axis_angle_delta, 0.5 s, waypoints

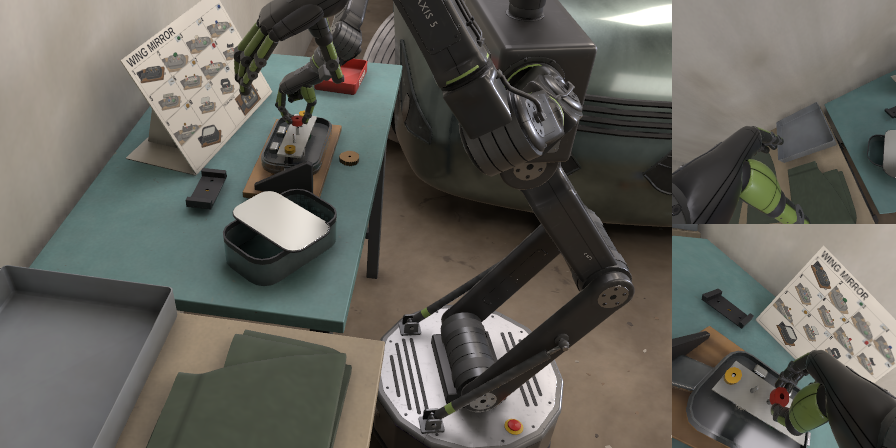R 436 -229 925, -1 0 -100, 96 -27 -1, 19, tips 15 29 124, 23 63 125, 6 64 125, -10 43 56, -22 42 51. L 459 382 1353, 0 0 -100, -100 0 0, 96, tips 15 12 123, 21 -106 124, 4 -106 125, -13 -107 122, -28 -104 102. Base. Camera 480 1217 1791, -7 -77 -63, -100 9 1

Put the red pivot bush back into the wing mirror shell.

right position: 0.0 0.0 -1.1; gripper: 0.5; thumb: 0.1 2.1 -0.7; index: -0.2 -1.0 -0.3; middle: 0.0 -1.1 -0.4; ring: 0.0 0.0 -0.1; little: 0.0 0.0 0.0
left position: 0.1 0.0 0.0; rotation: 0.45 -0.89 0.06 0.1
base: 0.0 0.0 0.0
